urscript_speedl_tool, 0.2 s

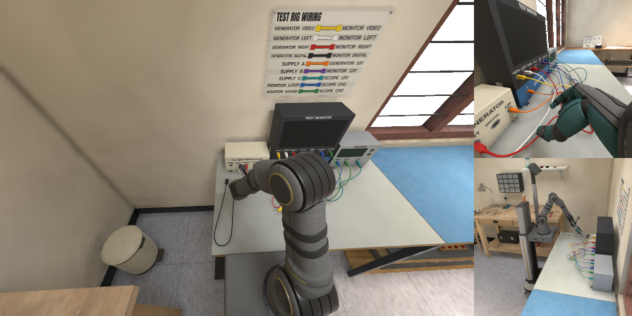R 117 596 465, 1 68 73, 100 0 -2, 25, tips 13 13 104, 13 65 105, 5 37 62. Base. Head -3 45. Camera 718, 0 71 71, 100 0 0

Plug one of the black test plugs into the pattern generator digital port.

speedl(in_tool([-0.057, -0.219, 0.021, -0.11, -0.03, 0.07]), a=5)
rq_move(175)
set_thumb([0.000, 0.000, 0.000])
set_index([0.000, 0.000, 0.000])
set_middle([0.000, 0.000, 0.000])
set_base([0.000, 0.000, 0.00])
set_head([0.00, 0.00])
